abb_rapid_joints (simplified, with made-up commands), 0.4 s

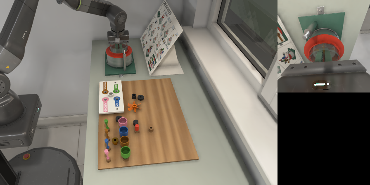R joints -38 51 65 11 57 123, 575 365 95, 0 20 -98, -100 1 0, 7. Torso joints 458. Base. Camera 541 -761 773, 10 74 -66, 99 -12 0
MoveAbsJ [-37.9,51.0,64.7,10.9,57.2,123.0], v10, fine, tool0;
g_MoveTo 7.4;
Set_torso [457.6];
Set_base [0.0,0.0,0.0];

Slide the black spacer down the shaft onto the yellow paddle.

MoveAbsJ [-37.9,48.2,63.4,10.4,61.2,123.9], v30, fine, tool0;
g_MoveTo 8.7;
Set_base [-0.1,0.0,0.0];
